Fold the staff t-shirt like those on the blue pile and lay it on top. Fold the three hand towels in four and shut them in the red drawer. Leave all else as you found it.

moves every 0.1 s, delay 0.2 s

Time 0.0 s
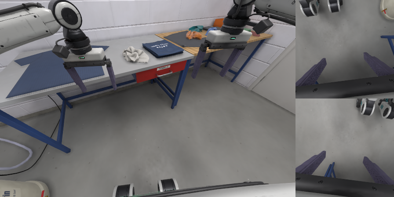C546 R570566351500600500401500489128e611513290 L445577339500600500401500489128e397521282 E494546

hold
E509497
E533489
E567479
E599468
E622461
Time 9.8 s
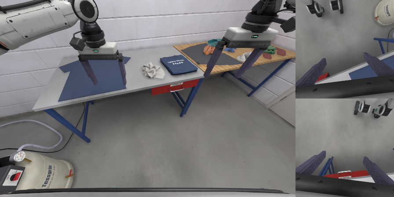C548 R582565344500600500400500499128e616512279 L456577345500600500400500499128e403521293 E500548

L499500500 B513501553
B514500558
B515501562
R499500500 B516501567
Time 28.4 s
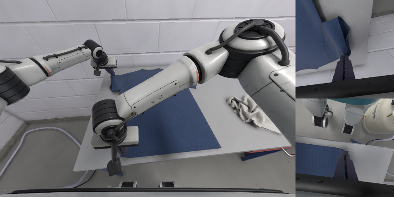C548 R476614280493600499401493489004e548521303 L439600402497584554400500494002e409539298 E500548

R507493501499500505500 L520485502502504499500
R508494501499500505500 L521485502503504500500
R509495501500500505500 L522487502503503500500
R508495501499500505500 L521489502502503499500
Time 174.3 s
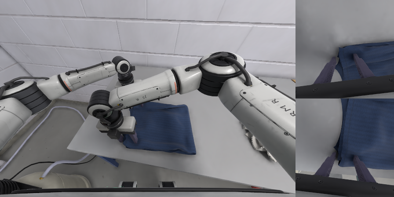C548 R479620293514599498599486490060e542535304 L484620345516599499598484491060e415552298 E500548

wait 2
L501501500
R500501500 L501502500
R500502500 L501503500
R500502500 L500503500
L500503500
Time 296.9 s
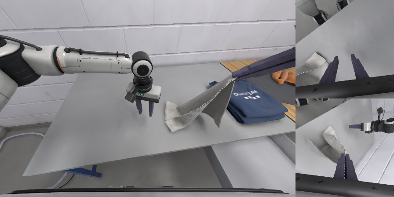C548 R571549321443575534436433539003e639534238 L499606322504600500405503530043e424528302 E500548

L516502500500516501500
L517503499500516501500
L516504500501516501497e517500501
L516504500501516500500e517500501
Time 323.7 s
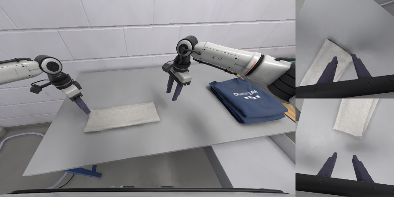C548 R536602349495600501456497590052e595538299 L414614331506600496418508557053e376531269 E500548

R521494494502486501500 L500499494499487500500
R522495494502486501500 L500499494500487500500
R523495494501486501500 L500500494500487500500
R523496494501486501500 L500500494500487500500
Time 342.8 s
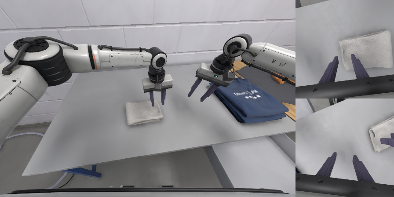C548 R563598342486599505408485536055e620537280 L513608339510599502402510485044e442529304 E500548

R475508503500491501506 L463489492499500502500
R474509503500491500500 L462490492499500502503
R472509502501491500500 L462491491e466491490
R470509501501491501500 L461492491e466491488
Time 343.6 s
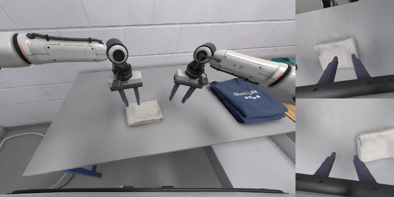C548 R540607344484599501402484510061e607541292 L480600332508600501401508485047e411520297 E500548

R472512500501491501500 L461494489
R474513500501491501500 L461494489499500501500
R476514500500492501500 L462494489e473498477
R480515500500492501500 L462494488499500501500
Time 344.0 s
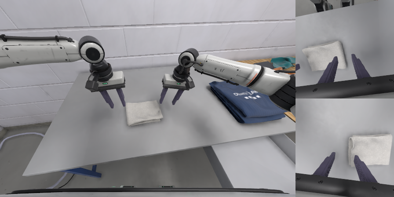C548 R527612344483599499402483496064e598544297 L462597327506600502401507485050e396520288 E500548

R484515499500493500500 L462494488499500502500
R487517499 L462495487499500503500
R489519500501499500500 L463495486500500503500
R492519500 L467496486500500503500
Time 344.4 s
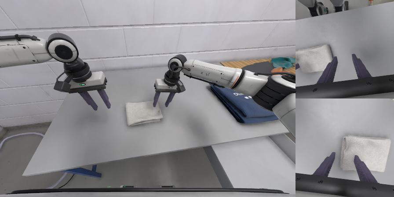C548 R519618344483598496403483485064e590548300 L446594321505600501401505485050e384520277 E500548

R494517499 L473497488499500503500
R496513500 L480497492
R498509500 L485498494499500502500e494499490
R500505500 L492499496e498496495
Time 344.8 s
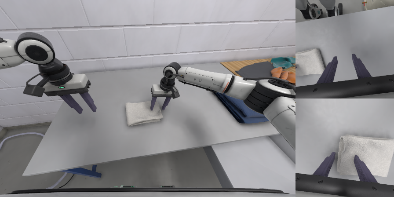C548 R515626343483599497403483484064e587551301 L432592316501600501401501485050e376522266 E500548

Le500497499
hold
hold
hold
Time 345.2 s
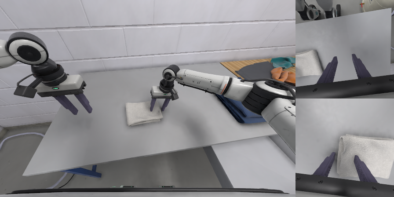C548 R515628343483598497403483485065e586553300 L429592314500600500401500485050e374522263 E500548

R500501500
hold
R500501500
R499501500
R499502500
hold
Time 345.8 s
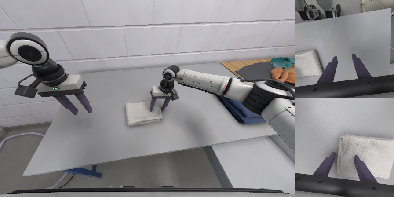C548 R515629343483598497403483485065e586553300 L429592314500600500401500485050e374521263 E500548

R500501500
R500501500
R500502500
hold
R500502500
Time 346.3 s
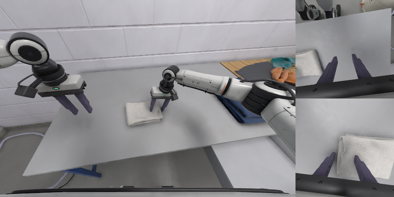C548 R515629343483598497403483485064e586553300 L429592314500600500401500485050e374521263 E500548

R499502500500500500495
R498502499500500501500
R497501499499500502488
R496501499499500502500
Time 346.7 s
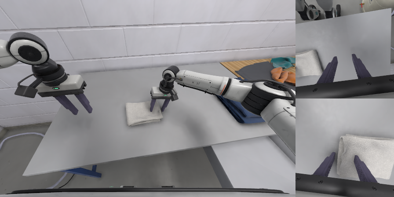C548 R515630344483598497403482485064e586553300 L429592314500600500401500485050e374521263 E500548

R495502499500500502482
R497502499500500503500
R497501499499500503490
R496501499499500504490
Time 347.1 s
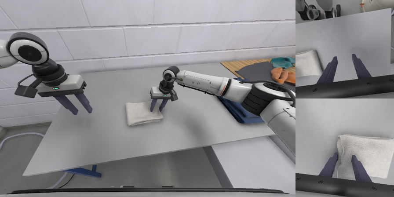C548 R513630343479598497403479485046e587554300 L429592314500600500401500485050e374521263 E500548

R496502499499500504494
R496502499499500505500
R496502499499500506492
R496502499499500507500
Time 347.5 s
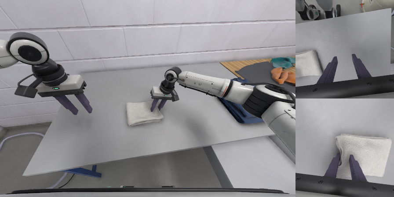C548 R511629343474596496405473485031e588555299 L429592314500600500401500485050e374521263 E500548

R497502499499500507493
R496502499498500508500
R496502499498500508492
R496501499499500506500
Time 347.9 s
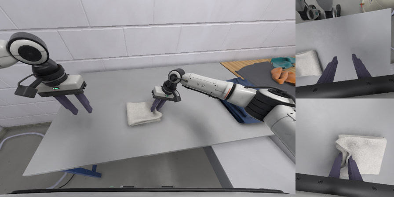C548 R510629343464593494408464485018e590558298 L429592314500600500401500485050e374521263 E500548

R497502499500500502493
hold
R500503500500500499495
R500504500500500500495
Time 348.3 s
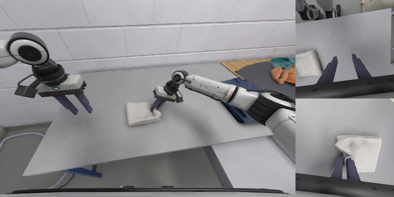C548 R508629342456590493411456486011e592560296 L429592314500600500401500485050e374522263 E500548

R500504500500500500495
R500504500
hold
hold
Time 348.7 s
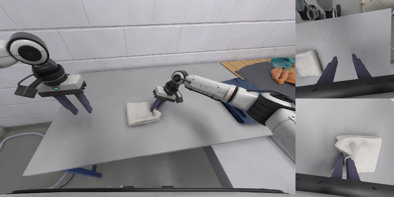C548 R508629343456590493412456486010e592560296 L429592314500600500401500485050e374522263 E500548

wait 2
R499501499
R499498499
R499495499
R498491499
R497487499
R497485500500500499500
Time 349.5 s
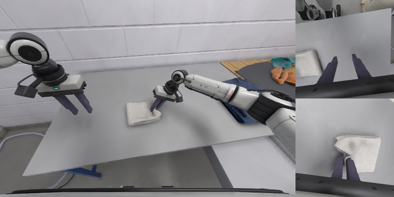C548 R508628342457590493411456486010e592559296 L429592314500600500401500485050e374521263 E500548

R498485500
R498488499
R498491499
R499494500
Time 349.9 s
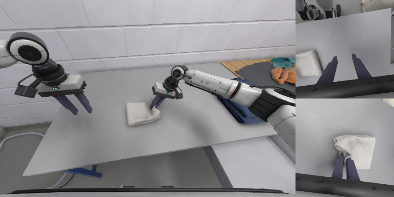C548 R507622342458590493411457486010e592557297 L429592314500600500401500485050e374521263 E500548

hold
R500499500
hold
hold
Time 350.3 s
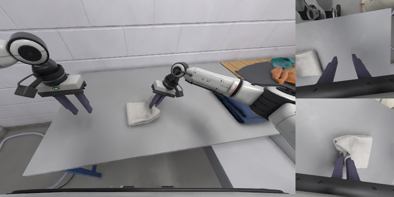C548 R506619342457590493411457486010e592555297 L429592314500600500401500485050e374521263 E500548

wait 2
R497493499500501500500
R493484498
R491475497500502499500
R491470495500503499500
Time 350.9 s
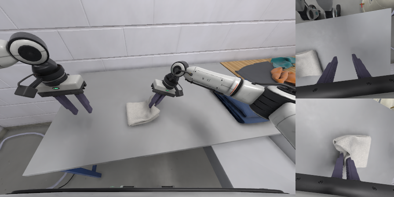C548 R505616341457590494411457487010e592554298 L429592314500600500401500485050e374521263 E500548

R493466493500503499500
R495464493500504498500
R497465493499505498500
R500468492499507498500
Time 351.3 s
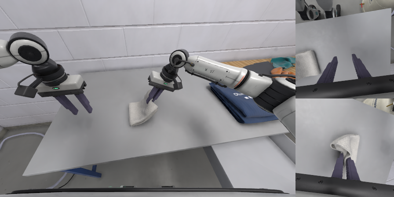C548 R502603339459591496409459491010e592549299 L429592314500600500401500485050e374521263 E500548

R510470491500509498500
R520470490500511498500
R529471489499511498500
R535474489499511498500
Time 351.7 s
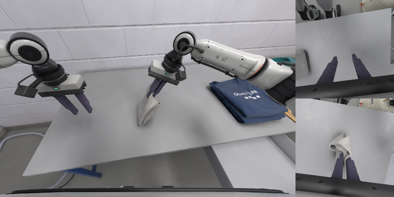C548 R505589335462592501408462502010e594541299 L429592314500600500401500485050e374521263 E500548

R539478487499512498500
R541483486499512497500
R539490486499511497500e527490478
R536496485498511497500
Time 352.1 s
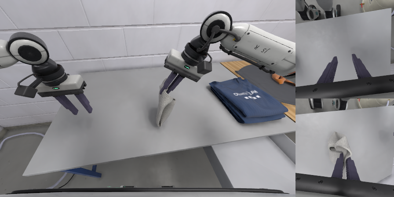C548 R520578330465593507409464519010e606535292 L429592314500600500401500485050e374521263 E500548

R535499484498511498500
R535499483498511498500
R535500482498510498500
R535500481498510498500
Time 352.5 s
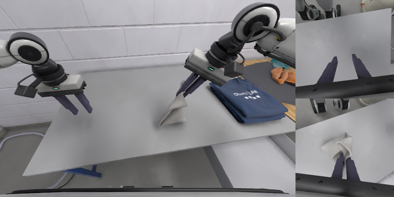C548 R537576323470595512412468534010e619533282 L429592314500600500401500485050e374521263 E500548

R536500479498511498500
R536500479498511498500
R536500479498510498500
R537499479498510498500
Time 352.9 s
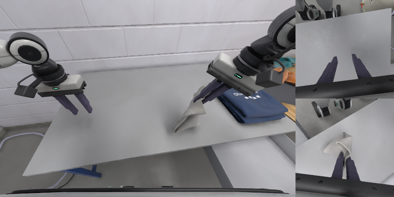C548 R552576315474596514418471549010e629533268 L429592314500600500401500485050e374521263 E500548

R538499479498510498500
R537500480498511498500
R537500481498511498500
R538500482498510497500
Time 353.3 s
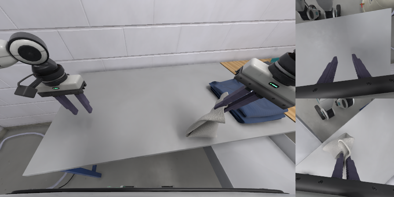C548 R571576305480597516427474564009e638534246 L429592314500600500401500485050e374522263 E500548

R539500483498510497500
R539500484499511498500
R539499487499511498500
R539499489498510498500
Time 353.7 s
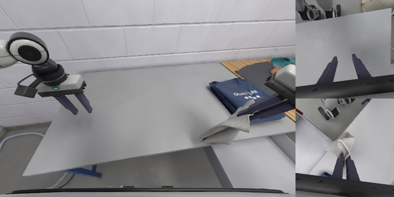C548 R586576298485597517436477573009e640534233 L429592314500600500401500485050e374521263 E500548

R539500491498509498500e498504476
R540501493499509499500e497505477 Le500502501
R541501494499508499500e496504479
R542502495500508499500
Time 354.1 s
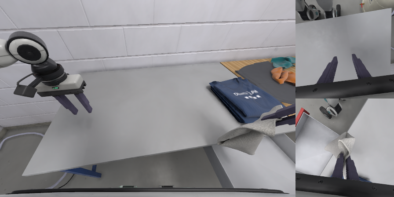C548 R603575294489598517447480582009e639534219 L429592314500600500401500485050e374521263 E500548

R543504495499508499500 L500501500
R543503497499508499500
R543504497499508499500
R543505498500508499500
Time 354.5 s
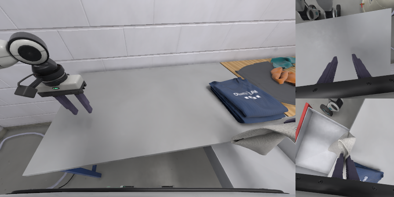C548 R622577292491598517457481588009e638535210 L429592314500600500401500485050e374522263 E500548

R542506499500508499500e500502497
R541507499499508499500e501503502
R540508500499508498500
R538509500500508498500
